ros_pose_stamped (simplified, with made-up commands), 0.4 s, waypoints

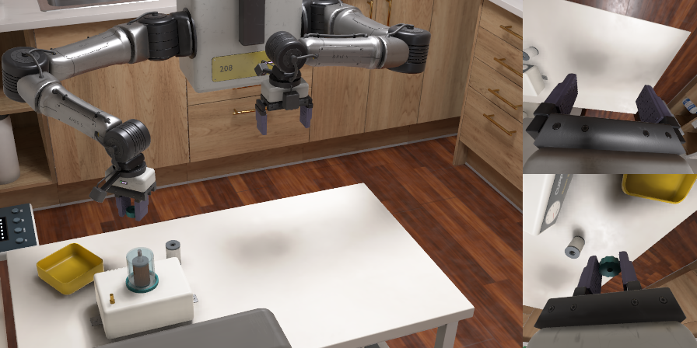R 476 -406 132, 0 -1 -100, -66 -75 0, 30. L 446 -44 269, 0 0 -100, 0 100 0, 94. Camera 1834 -619 1064, -80 30 -53, 35 94 1
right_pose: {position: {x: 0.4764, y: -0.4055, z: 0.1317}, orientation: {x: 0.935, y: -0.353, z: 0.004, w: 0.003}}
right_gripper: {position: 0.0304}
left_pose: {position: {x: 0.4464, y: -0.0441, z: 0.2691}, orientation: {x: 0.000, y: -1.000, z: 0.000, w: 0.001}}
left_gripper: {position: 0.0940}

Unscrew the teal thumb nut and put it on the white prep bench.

right_pose: {position: {x: 0.4549, y: -0.4025, z: 0.0467}, orientation: {x: 0.909, y: -0.417, z: -0.001, w: -0.001}}
right_gripper: {position: 0.0224}
left_pose: {position: {x: 0.4466, y: -0.0441, z: 0.2692}, orientation: {x: 0.000, y: -1.000, z: 0.000, w: 0.000}}
